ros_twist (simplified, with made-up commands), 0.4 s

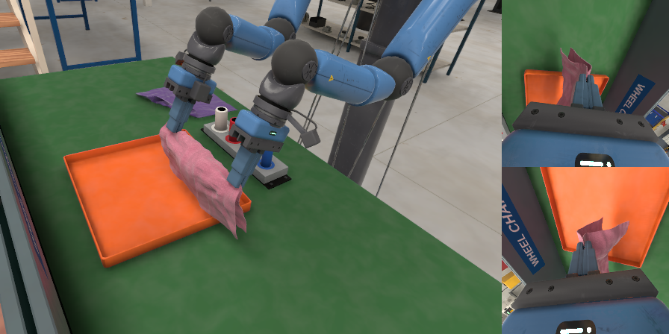R 679 -82 191, 44 -4 -90, -90 6 -44, 2. L 693 140 190, 44 -4 -90, 90 -6 44, 2. Base. Camera 1032 467 569, -60 -53 -60, -71 70 10

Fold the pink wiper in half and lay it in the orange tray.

right_twist: {linear: {x: 0.001, y: -0.001, z: 0.000}, angular: {x: 0.00, y: 0.00, z: 0.00}}
right_gripper: {position: 0.000}
left_twist: {linear: {x: 0.002, y: -0.002, z: 0.001}, angular: {x: 0.01, y: -0.01, z: 0.00}}
left_gripper: {position: 0.000}
cmd_vel: {linear: {x: 0.099, y: -0.154}, angular: {z: -0.261}}
